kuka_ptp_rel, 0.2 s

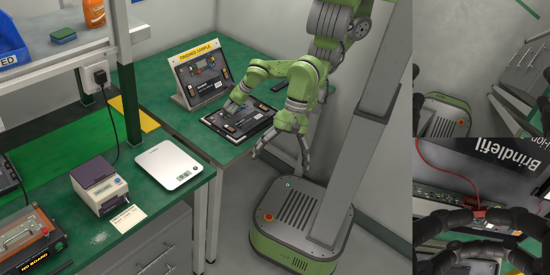R joints -53 -7 29 77 132 98 107, 419 127 799, 43 5 -90, -12 99 0, 10, tips 18 -14 131, 18 12 131, -18 6 130, -18 -5 130. L joints 94 -35 54 121 105 164 -148, 58 508 1012, -3 38 -93, 93 34 11, 126, tips 18 74 147, 18 -74 147, -18 -74 147, -18 74 147. Torso joints 732. Base. Camera -131 1280 1746, 37 -66 -65, -86 -51 3

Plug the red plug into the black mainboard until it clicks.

R: PTP_REL {A1 1.28, A2 1.43, A3 0.98, A4 -1.27, A5 -0.23, A6 4.90, A7 0.24}
R: GRIP(0.0)
